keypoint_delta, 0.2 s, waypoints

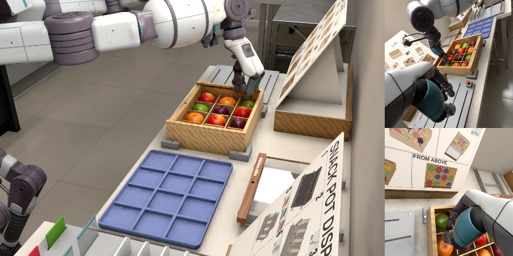R 142 575 1208, -18 95 24, 56 30 -77, 4, tips 21 41 153, 24 75 155, 9 55 93. L 43 500 1460, 0 100 0, -45 0 89, 16, tips 22 -40 153, 34 -76 155, 9 -76 154. Base. Camera 1459, -1 50 86, 100 1 0

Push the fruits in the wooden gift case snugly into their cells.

R490471481514508482508502488t501500500i500500500m500500500 L499499500t500500500i500500500m500499500 B500500500
